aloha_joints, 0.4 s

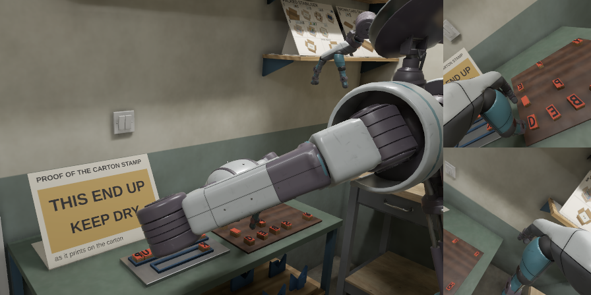R joints 21 116 18 121 100 -63 40, 562 -387 1368, 0 0 -100, 100 0 0, 119, tips 21 -14 152, 30 130 154, 6 130 155. L joints 70 49 -78 136 23 -91 83, 521 101 915, 0 0 -100, -100 -4 0, 29, tips 22 -23 153, 22 -93 155, 9 -54 92. Torso joints 513. Base. Camera -314 978 1500, 72 -65 -26, -66 -75 4
[1.223, 0.860, -1.367, 2.369, 0.402, -1.581, 1.456, 0.25, 0.022, -0.023, 0.153, 0.022, -0.093, 0.155, 0.009, -0.054, 0.092, 0.370, 2.031, 0.313, 2.103, 1.752, -1.105, 0.695, 1.00, 0.021, -0.014, 0.152, 0.030, 0.130, 0.154, 0.006, 0.130, 0.155, 0.513, 0.000, 0.000, 0.000]

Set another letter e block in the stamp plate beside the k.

[1.181, 0.682, -1.431, 2.310, 0.301, -1.693, 1.535, 0.25, 0.022, -0.024, 0.153, 0.021, -0.092, 0.155, 0.008, -0.054, 0.092, 0.371, 2.031, 0.314, 2.105, 1.753, -1.104, 0.697, 1.00, 0.021, -0.014, 0.152, 0.030, 0.130, 0.154, 0.006, 0.130, 0.155, 0.513, 0.000, 0.000, 0.000]
